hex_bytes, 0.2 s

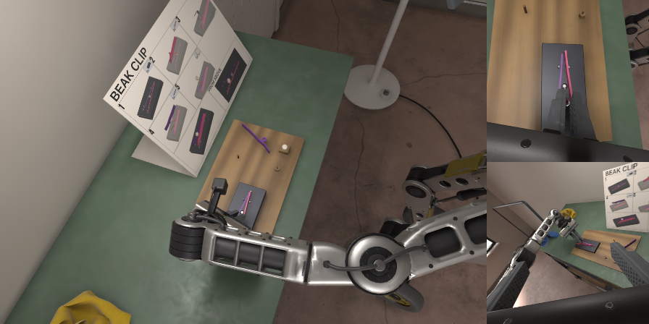R 265 379 500, -77 39 -50, -38 35 85, 110. L -61 736 251, 31 84 45, 83 -1 -55, 8. Camera 797, -6 88 47, 100 6 0

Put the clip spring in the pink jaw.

8008008008008008000007EC801819800800800FFB
